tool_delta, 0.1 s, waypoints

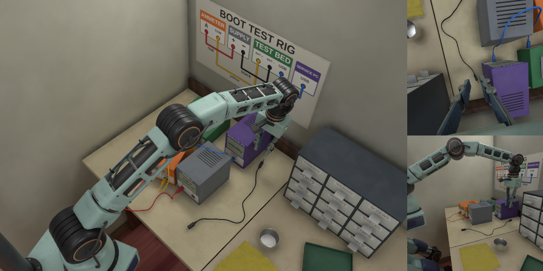R 217 1002 789, -7 100 5, -79 -9 61, 28. Base. Camera 1902, 1 76 64, 100 -1 0

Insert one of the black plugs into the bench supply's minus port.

R481488554501500491500 B501500500
